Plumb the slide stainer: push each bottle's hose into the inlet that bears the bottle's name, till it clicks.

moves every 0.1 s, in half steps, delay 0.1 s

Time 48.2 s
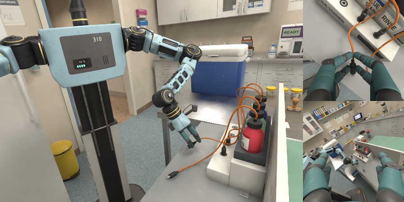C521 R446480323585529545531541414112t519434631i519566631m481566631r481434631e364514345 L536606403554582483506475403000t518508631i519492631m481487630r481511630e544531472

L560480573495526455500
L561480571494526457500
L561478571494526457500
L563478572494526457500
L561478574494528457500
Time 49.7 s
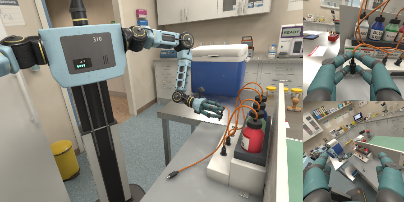C521 R446480323585529545531541414112t519434631i519566631m481566631r481434631e364514345 L574595437576512436436492423000t518508631i519492631m481487630r481511630e541518502

L549508460497518472500
L544508461498512480500
L536506465
L527504473499502494500
L518502481500500497500e505506481
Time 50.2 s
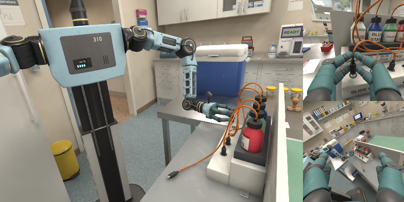C521 R446480323585529545531541414112t519434631i519566631m481566631r481434631e364514345 L583596429570501429429499430000t518508631i519492631m481487630r481511630e542525496

L510500490e505504484
hold
L501498498
hold
hold
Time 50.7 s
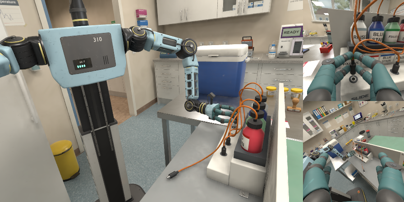C521 R446480323585529545531541414112t519434631i519566631m481566631r481434631e364514345 L585597428571500429429500429000t518508631i519492631m481487630r481511630e543525494

hold
L497504500
L498510499
L498512499
L498512499
L499510502
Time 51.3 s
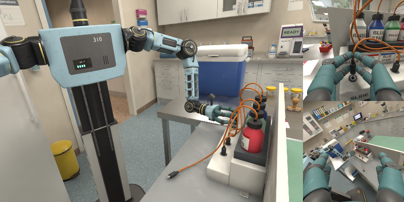C521 R446480323585529545531541414112t519434631i519566631m481566631r481434631e364514345 L585598427571500429429500429000t518508631i519492631m481487630r481511630e543526493

L497510500
L499508502
L499508502
hold
Lr500452445
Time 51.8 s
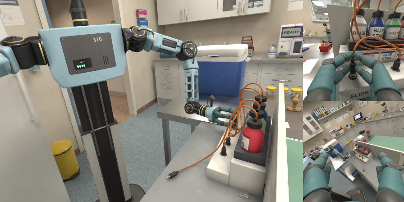C521 R446480323585529545531541414112t519434631i519566631m481566631r481434631e364514345 L584600428571500429429500429000t518507631i519492631m481487630r481509629e543528492

L501504498
hold
hold
hold
L501506498
